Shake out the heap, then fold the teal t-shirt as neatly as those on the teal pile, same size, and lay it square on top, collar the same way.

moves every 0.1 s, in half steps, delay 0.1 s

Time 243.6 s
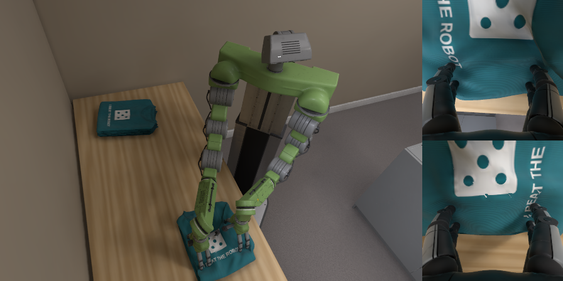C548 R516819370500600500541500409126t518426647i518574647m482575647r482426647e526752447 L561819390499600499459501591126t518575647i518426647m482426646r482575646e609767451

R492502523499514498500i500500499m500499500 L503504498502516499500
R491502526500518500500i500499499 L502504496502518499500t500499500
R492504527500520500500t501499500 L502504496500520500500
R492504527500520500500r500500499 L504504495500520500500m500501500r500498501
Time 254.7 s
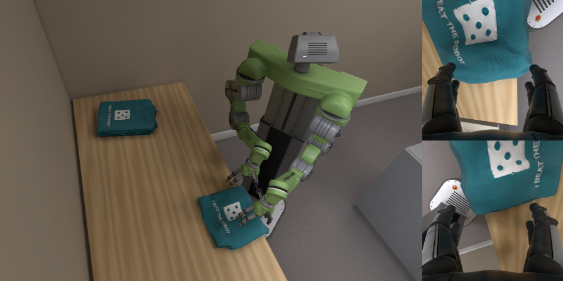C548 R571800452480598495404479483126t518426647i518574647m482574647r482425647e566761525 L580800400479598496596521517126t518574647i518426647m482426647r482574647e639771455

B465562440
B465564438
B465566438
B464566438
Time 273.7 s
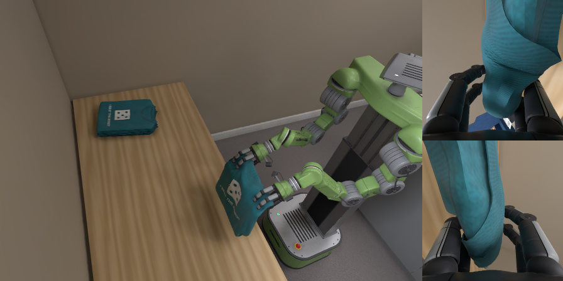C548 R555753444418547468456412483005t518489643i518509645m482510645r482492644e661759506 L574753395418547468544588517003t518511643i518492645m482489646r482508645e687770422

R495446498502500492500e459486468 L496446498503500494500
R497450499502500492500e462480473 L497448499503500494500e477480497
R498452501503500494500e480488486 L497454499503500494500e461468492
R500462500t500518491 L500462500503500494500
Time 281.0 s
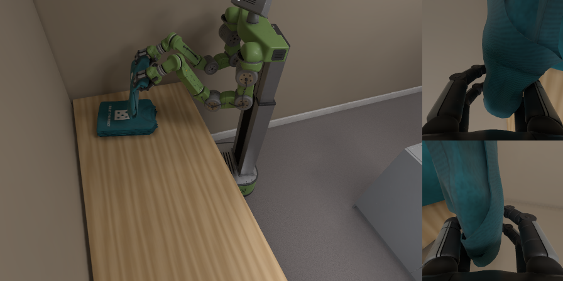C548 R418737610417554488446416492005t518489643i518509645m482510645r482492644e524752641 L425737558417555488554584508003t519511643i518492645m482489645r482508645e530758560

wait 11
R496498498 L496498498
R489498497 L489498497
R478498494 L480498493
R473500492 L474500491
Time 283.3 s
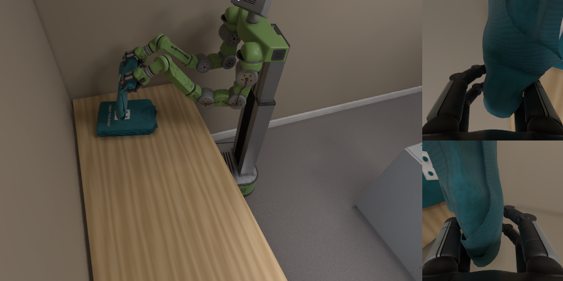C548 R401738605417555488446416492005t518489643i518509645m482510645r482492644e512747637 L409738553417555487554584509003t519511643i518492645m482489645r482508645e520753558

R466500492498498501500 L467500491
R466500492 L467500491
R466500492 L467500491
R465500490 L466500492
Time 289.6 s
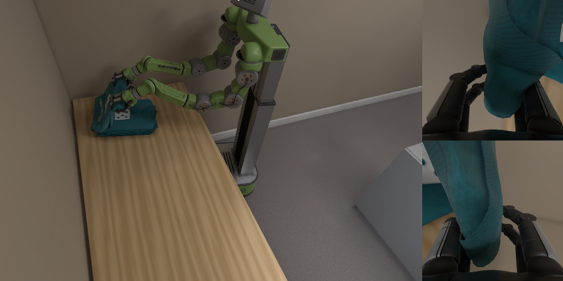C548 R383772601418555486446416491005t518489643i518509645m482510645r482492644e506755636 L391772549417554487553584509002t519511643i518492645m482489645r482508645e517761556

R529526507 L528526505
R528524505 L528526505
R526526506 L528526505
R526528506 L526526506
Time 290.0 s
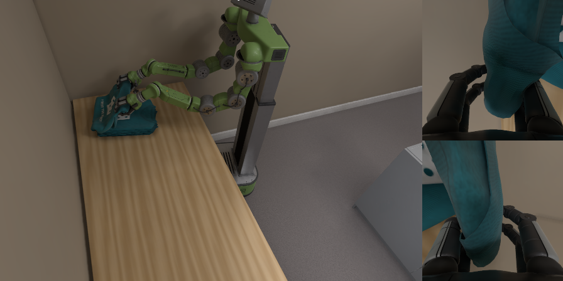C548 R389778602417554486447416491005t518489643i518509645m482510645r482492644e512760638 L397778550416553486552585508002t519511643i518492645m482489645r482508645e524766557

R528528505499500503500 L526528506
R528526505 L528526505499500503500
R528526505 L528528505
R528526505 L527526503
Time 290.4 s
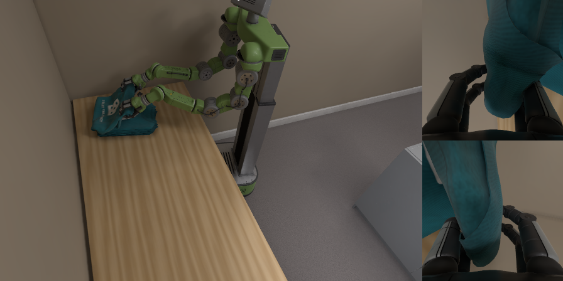C548 R394784603416553486448415492004t518489643i518509645m482510645r482492644e517764639 L402784551416553486552585508002t519511643i518492645m482489645r482508645e530770557

R525528504 L527528503
R525528504501500502500 L525528504
R526528506 L526530506501500502500
R526528506499502503500 L525528504
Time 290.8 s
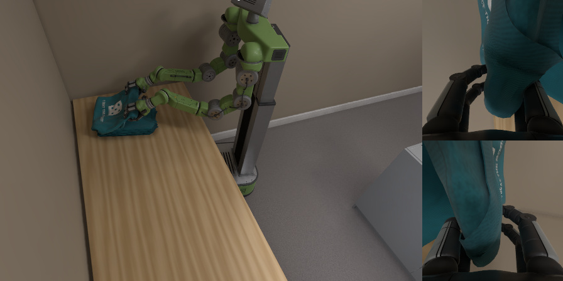C548 R399789603416553486448415491005t518489643i518509645m482510645r482492644e523767641 L407790551416552486552585508002t519511643i518492645m482489645r482508645e536773557

R526528506 L527528503499500503500
R526530506 L527528503
R525528504 L526528506
R525528504499500503500 L524528505499500503500
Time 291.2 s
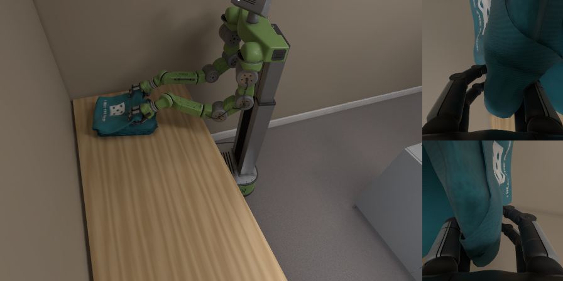C548 R404795604415552486449414492004t518489643i518509645m482510645r482492644e528770643 L412796552415551486550586508002t519511643i518492645m482489645r482508645e542776557

R525530504 L524530505
R521528504 L523528503
R518526504 L520526503
R515520503501500502500 L514520501
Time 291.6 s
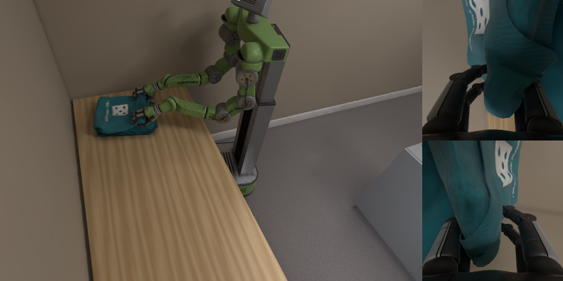C548 R409802605415551486450414492005t518489643i518509645m482510645r482492644e533773645 L417802553415550486549587508002t519511643i518492645m482489645r482508645e547778557

R511516503 L510518501
R505510502 L507514501
hold
hold
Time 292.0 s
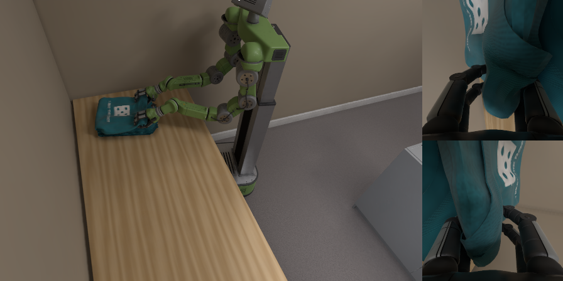C548 R411805605415550486451413492005t518489644i518509645m482510645r482492644e535774645 L419805553414550486549587508002t519511643i518492645m482489645r482508645e549779557

hold
R501500502500500500500 Lr500468480
Rt500510495i500479488m500476487r500521489 L503504501t500490495i500521488m500524487r500478488
R501498502499500498500t500496501i500500498m500498498r500499499 L503502501499500498500t500504501i500499498m500502497r500500498
R503496501501500497500t500486503i500515501m500514501r500484502 L504500500t500515503i500484502m500486501r500516502
R503494501501500497500t500485503i500518501m500517501r500481502 L504498500500500496500t500516503i500481501m500484501r500518501
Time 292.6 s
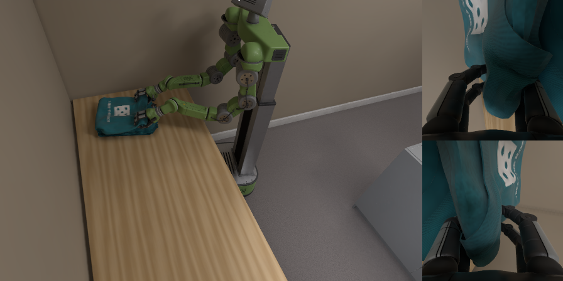C548 R411805605415551486449414492009t518486644i518511645m482511645r482490644e534774645 L419805553415551487550586508007t519513644i518490645m482488645r482510645e549779557

R503494501502498496500t500486502i500518502m500518501r500480502 L504498500t500516503i500482502m500483502r500520502
R501496502502498495500t500495501i500508501m500508501r500482502 L504498500500500496500t500508501i500492501m500493501r500519502
R501498502t500499500i500501500m500501500r500484501 L504502500500500496500i500498500m500499500r500518501
R503498501500500496500r500486501 L504502500502500495500t500502500i500501500r500516501
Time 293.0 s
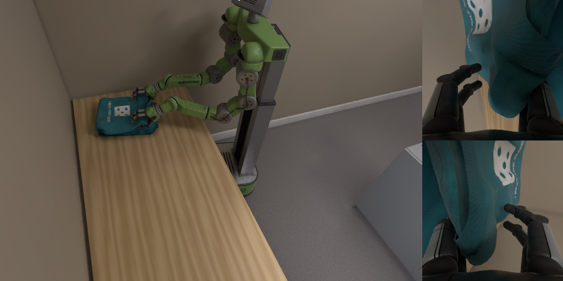C548 R411803605417554486447416491041t518471647i518528647m482528647r482477646e534773645 L419803553416553487552585508041t519529647i518472647m482472647r482523646e548778557

R503498501500500496500t500504499i500496499m500496499r500501500 L504502500502498495500t499500500
R503498501502500495500t500507498i500491498m500491498r500510498 L504500500502498495500t500497499i500504499m500504499r500501501
R503496501t500507498i500491498m500491498r500512498 L504500500500500496500t500492498i500510498m500509498r500491499
R500494500501500497500m500494499 L504500500500500496500t500488497i500514496m500514496r500485497
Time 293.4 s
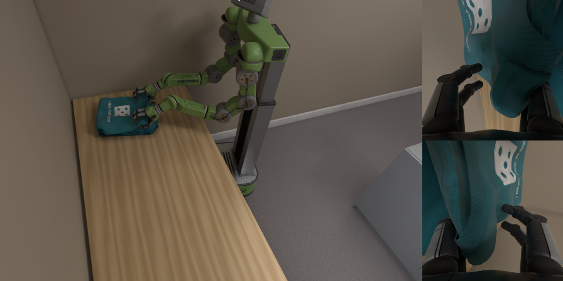C548 R411803606419557486444418490029t518477646i518522645m482522645r482479645e533772645 L419802553418556486555583509037t518528646i518475646m482475646r482525646e547778557

Rt500502500i500498500m500499500r500503500 Lt500491498m500511497
Rt500500501i500501501r500500501 Li500505499m500505499r500494499
R503496501m500502501r500498501 Lt500499501i500500501m500500501r500500501
Ri500502501r500499501 Lt500501501i500497502m500498502r500502502
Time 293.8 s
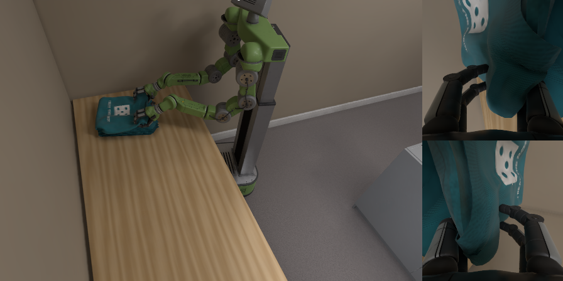C548 R411802606419557486443418490024t518479645i518519645m482519645r482483645e532771644 L419803553419557486556582509016t518518644i518486643m482486643r482513643e547777557

R503498501r500499501 Li500497502m500498502r500502502
Rm500501501r500499501 Lt500501501m500498501r500502501
Li500498501m500498501
R502500499m500501500
Rm500501500 Lr500501501
R500500500i500501500
hold
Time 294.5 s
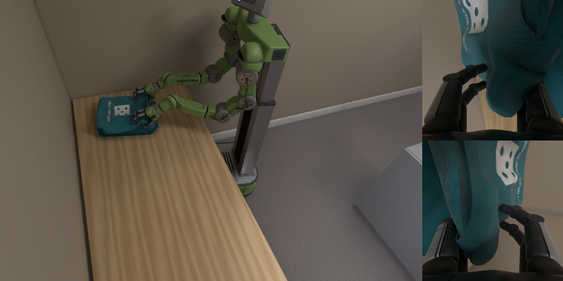C548 R411802606419557486444418490026t518479646i518520646m482522646r482482646e532771644 L420803553419557486556582509021t518519646i518483646m482483646r482516646e547777557

Rr500499500 Lr500501500
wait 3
R507498501 L507498501
R513498502 L513498502
R520498503 L518498504
R525496504 L524496505i500499501
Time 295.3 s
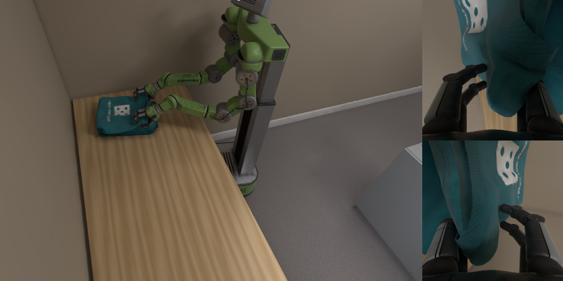C548 R411802606419557486443418490026t518479646i518521646m482522646r482482646e533771645 L421803553419557486556582509021t518519646i518483646m482483646r482516646e548777557

R530496504 L528496505
R531498506 L531496506502500499500
R531498506 L531498506
R531498506500502500500 L529496507e525508500
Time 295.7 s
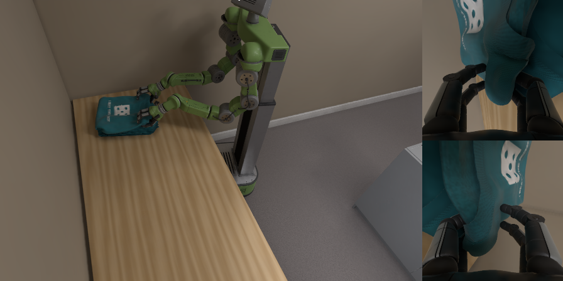C548 R417802606419557486444418490026t518479646i518521646m482522646r482481646e538772647 L426802554419557486557582509022t518519646i518481647m482483646r482517646e553778557

R531498506 L531498506e525508500
R531498506 L531498506e527506499
R532496505 L531498506e527502499
R532500505 L531500506e527502499
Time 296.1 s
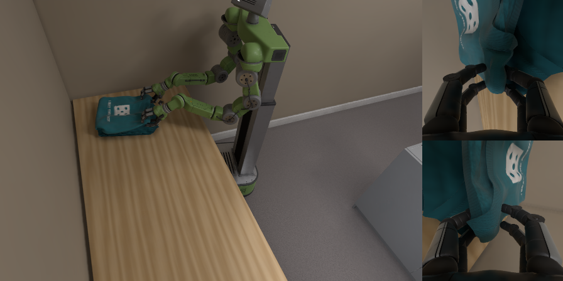C548 R423802608419557487443418491026t518479646i518521646m482522646r482481646e543773649 L432802555419558487557582510022t518519646i518481647m482482646r482517646e558779557

R531500506 L531498506e527502499
R531500506 L531498506e527502499
R531498506 L531500506t500503501i500497500m500496501r500505501e527502499
R531498506 L531500506t500507501i500492500m500491501r500510501
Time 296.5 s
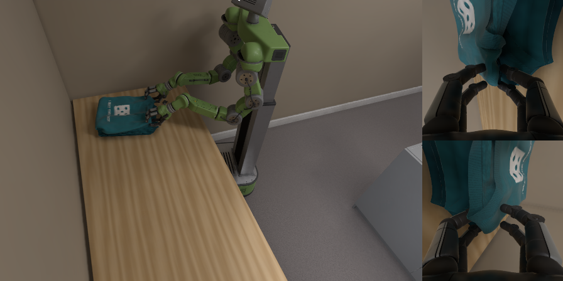C548 R429802608419557487443418491026t518479646i518521646m482522646r482481646e549773651 L438802556419558487557582510022t518519646i518481647m482482646r482517646e564780556

R531500506 L531500506
R531500506 L531498506t500504500
R532498507 L531498506
R533498506t500496501i500504501m500503501r500494501 L532498505
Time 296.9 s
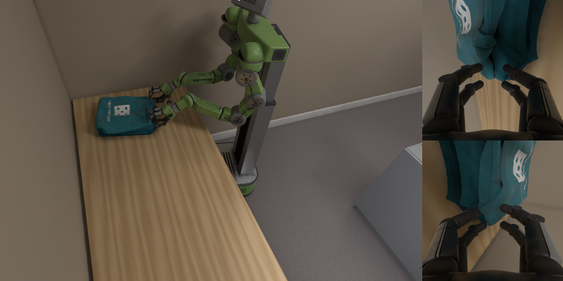C548 R436802609419557487443418491026t518479646i518521646m482522646r482481646e554773654 L444802558419558487557582510036t518526647i518474647m482474647r482526647e570780556

R532498505t500495501i500505501m500505501r500492501 L532498507
R531500506m500504500 L532500507
R528500505r500497500 L530500504
R526500506 L527500503
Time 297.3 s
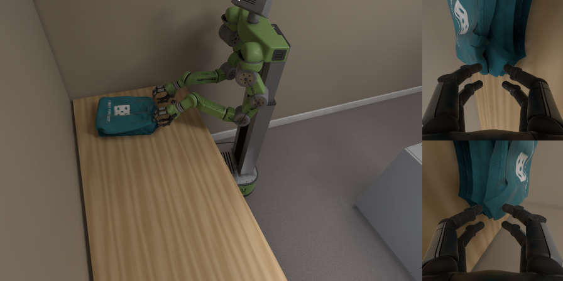C548 R442802611419557487443418491035t518475647i518525647m482525647r482475647e559772657 L450802559419558487557582510037t518526647i518474647m482474647r482527647e576779555

R523500503 L521498504
R517500502 L516500505
L508498502
hold
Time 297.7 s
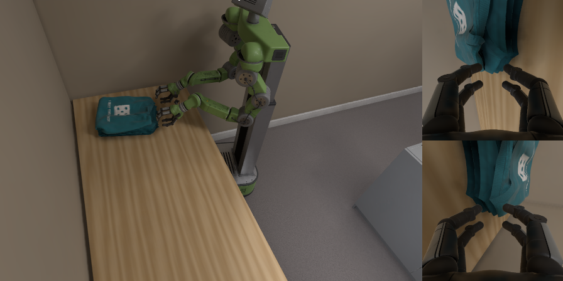C548 R447802611419557487443418491036t518474647i518526647m482526646r482474647e563772659 L455802559419557487557582510037t518526647i518473647m482474647r482527647e580779554

R500498500
hold
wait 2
R501488502501500497500 L502488499501500497500
R501476502502500495500 L502476499502500495500
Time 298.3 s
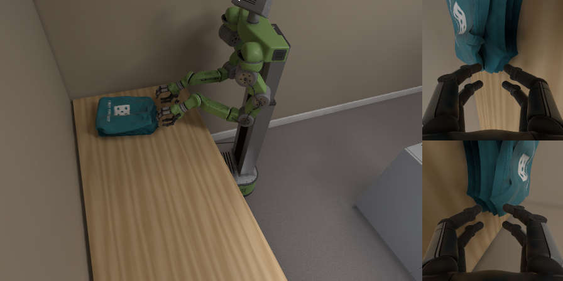C548 R447802611419557487443418491036t518474647i518526647m482526646r482474647e563772660 L455802559419558487557582510037t518526647i518473647m482474647r482527647e580779554

R500462500501500490500 L500462500501500490500
R500454500502500487500 L500454500502500487500
R497446499502500483500 L500446500503500485500
R496444500503500480500 L497444499503500480500
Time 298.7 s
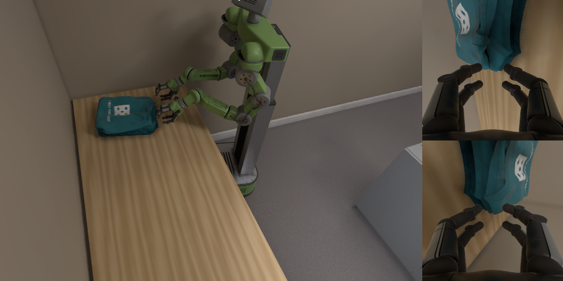C548 R447795611423562487439422490036t518474647i518526647m482526646r482474647e560769658 L455795559423562487562578510037t518526647i518473647m482474647r482527647e576777554

R490444499505500476500 L490444499503500477500
R483444498506500474500 L482444496506500474500
R474446494505498472500 L474448494505500472500
R467448494505500472500e411464456 L465448495505500472500e441476506
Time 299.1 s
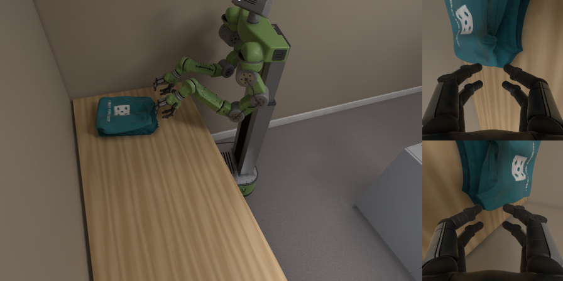C548 R445784611434574489427433488036t518474647i518526647m482526646r482474647e550764652 L454784559433574489573568512037t518526647i518473647m482474647r482527647e563773556

R461452492504500475500 L460452495503500473500
R459458493505500476500e409466462 L459456493503500473500e437466503
R468468495503500480500 L467466494504500479500
R477476497502500487500 L476476495503500485500
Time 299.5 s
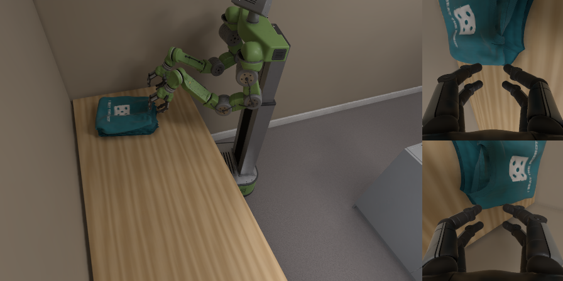C548 R437775610448585491416448486036t518474647i518526647m482526646r482474647e532756644 L446775558448585491584553513037t518526647i518473647m482473647r482527647e544763558

R490486499501500493500e471488489 L489484497
L500492500
hold
hold
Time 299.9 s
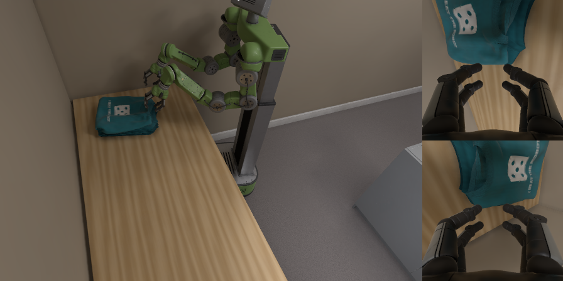C548 R434772609454589492413454486036t518474647i518526647m482526646r482474647e525753641 L443772557454588492587547514037t518526647i518473647m482474647r482527647e537758558

R505498502t500497500i500503500m500502500r500498500 L501502502499504498500
R506498503t500492500i500508500m500508500r500492500 L500502504496510498500
R510496506501500502500t500487500i500513500m500513500r500487500 L498504508493518495500
R512494509t500484500i500517500m500517500r500483500 L499504510492524493500
